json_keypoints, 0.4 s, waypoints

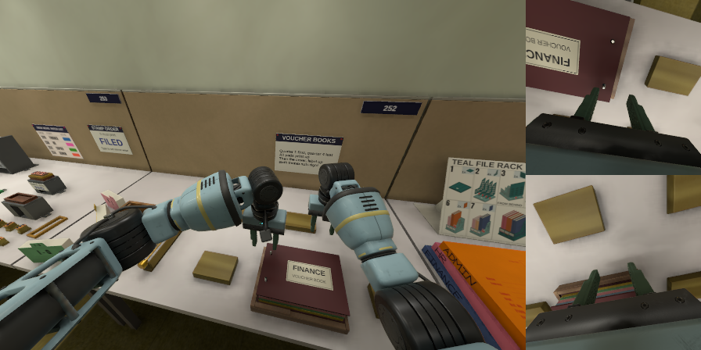R 641 -90 880, 0 0 -100, 0 -100 0, 50. L 536 84 895, 0 0 -100, 0 100 0, 50. Base. Head 12 31. Camera 201 18 1335, 84 18 -51, 21 -98 0
{"right": {"points": [641.4, -90.1, 999.8, 641.5, -54.5, 879.9, 641.2, -125.0, 879.8]}, "left": {"points": [535.5, 84.5, 1014.6, 536.1, 118.9, 894.4, 536.1, 49.1, 894.7]}, "base": [0.0, 0.0, 0.000], "head": [0.210, 0.541]}

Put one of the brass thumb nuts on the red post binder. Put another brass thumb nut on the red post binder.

{"right": {"points": [641.9, -89.6, 999.6, 641.9, -54.2, 879.6, 641.6, -124.6, 879.5]}, "left": {"points": [536.2, 85.0, 1014.0, 536.7, 119.3, 893.8, 536.6, 49.4, 894.2]}, "base": [49.6, 46.8, -0.002], "head": [0.212, 0.539]}
